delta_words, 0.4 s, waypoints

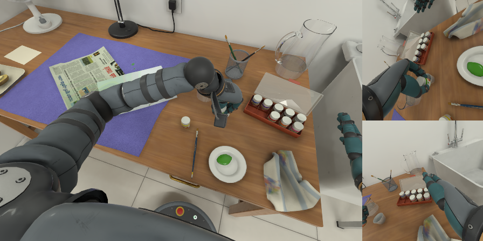R 353 400 194, -48 59 65, 77 -7 64, 30, tips 56 104 74, 27 143 97, 4 153 102, -17 144 98, -40 123 85. L 127 427 303, -7 98 17, -96 -2 -27, 19, tips 16 -29 125, 23 -61 126, 6 -66 127, -10 -43 56, -22 -42 51. Camera 1280, 0 85 53, 100 0 0

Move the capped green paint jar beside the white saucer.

R right 17 down 5 near 9 cw 4 tipleft 4 close 1t500500500i500500500m500499500r500500500l500500500 L right 49 down 20 near 14 cw 4 close 15t501486496i499507498m500509497r501501501l501501501
